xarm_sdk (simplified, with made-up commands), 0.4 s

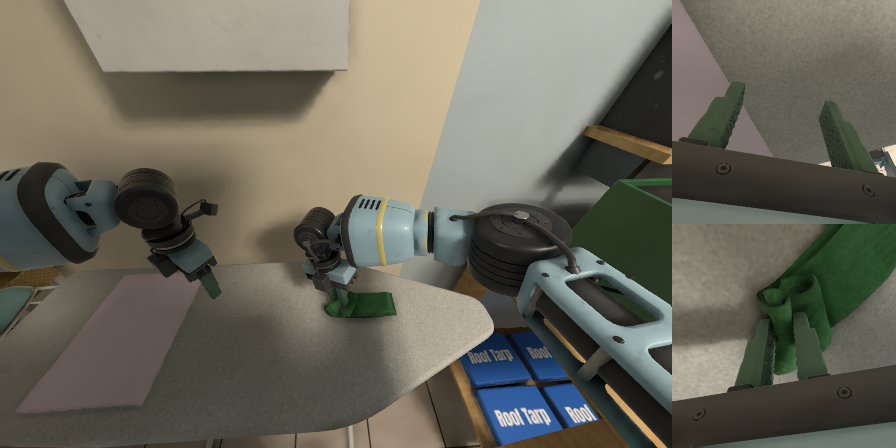R 461 4 899, -13 -23 -96, -46 -85 26, 17. L 425 285 1003, 0 1 -100, -49 -87 0, 66. Base. Head 2 40. Camera 159 2 1393, 76 2 -64, 3 -100 0
right.set_servo_cartesian([460.7, 3.6, 899.1, 164.6, 0.4, -28.6])
right.set_gripper_position(134)
left.set_servo_cartesian([424.5, 285.1, 1002.8, -179.8, 0.3, -29.6])
left.set_gripper_position(509)
base.move(0.0, 0.0, 0.0)
head.move(1.8, 40.2)

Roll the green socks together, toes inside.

right.set_servo_cartesian([456.0, -3.4, 892.2, 149.3, 0.4, -28.5])
right.set_gripper_position(48)
left.set_servo_cartesian([425.4, 285.5, 1002.9, -179.8, 0.3, -29.6])
base.move(0.1, 0.0, 0.0)
